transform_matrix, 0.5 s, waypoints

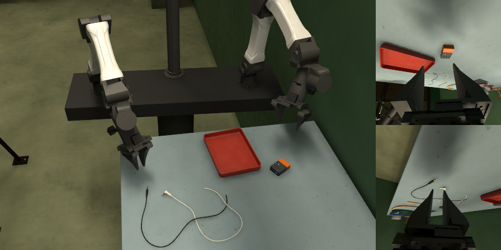R 488 -142 70, 45 35 -82, -56 83 4, 21. L 396 363 125, 39 -32 -86, 67 74 2, 62. Camera 1284 -59 944, -74 7 -67, 9 100 0
right matrix: -0.696 -0.558 0.452 0.488 -0.439 0.829 0.348 -0.142 -0.569 0.043 -0.821 0.070; gripper: 0.021
left matrix: -0.633 0.671 0.385 0.396 0.589 0.741 -0.323 0.363 -0.502 0.022 -0.864 0.125; gripper: 0.062

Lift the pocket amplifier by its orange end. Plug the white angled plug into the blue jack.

right matrix: -0.568 -0.700 0.432 0.540 -0.628 0.708 0.321 -0.070 -0.531 -0.089 -0.843 0.053
left matrix: -0.449 0.840 0.304 0.452 0.758 0.539 -0.367 0.387 -0.472 0.066 -0.879 0.081
